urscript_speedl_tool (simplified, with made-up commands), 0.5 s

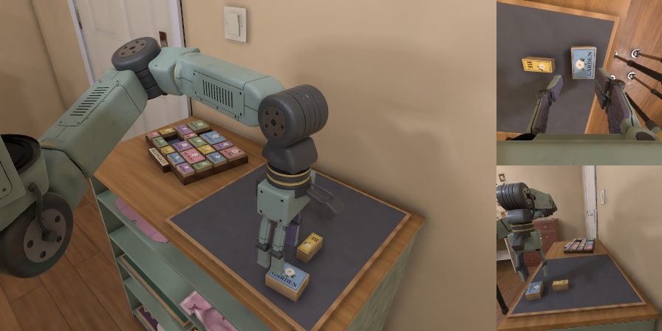R 57 415 392, 0 100 0, -60 0 -80, 57. Base. Camera 494, 0 53 84, 100 0 0

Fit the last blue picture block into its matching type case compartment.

speedl(in_tool([0.030, 0.015, 0.021, 0.00, -0.01, -0.04]), a=5)
rq_move(133)
set_base([0.000, 0.000, 0.000])
